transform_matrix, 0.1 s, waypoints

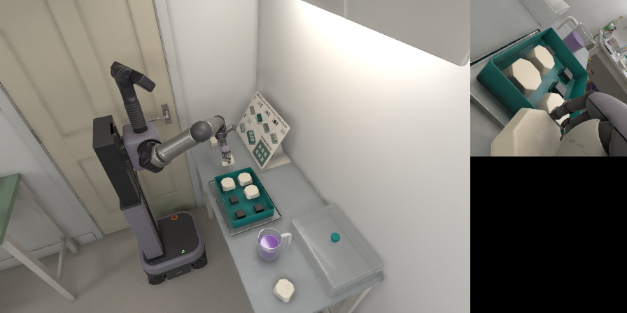R 439 -114 111, 0 0 -100, -8 -100 0, 42, tips 12 2 105, 13 75 106, 6 37 53, -8 35 48. Base. Camera 131 -1125 1099, 24 69 -68, 93 -36 -3
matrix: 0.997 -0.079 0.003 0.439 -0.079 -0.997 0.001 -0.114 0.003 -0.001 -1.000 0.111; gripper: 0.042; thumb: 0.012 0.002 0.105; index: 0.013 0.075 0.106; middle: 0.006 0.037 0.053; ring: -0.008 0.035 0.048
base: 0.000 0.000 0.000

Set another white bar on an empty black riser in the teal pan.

matrix: 0.999 -0.050 -0.002 0.418 -0.050 -0.999 0.000 -0.224 -0.002 0.000 -1.000 0.111; gripper: 0.026; thumb: 0.014 0.018 0.105; index: 0.014 0.059 0.105; ring: -0.009 0.036 0.047
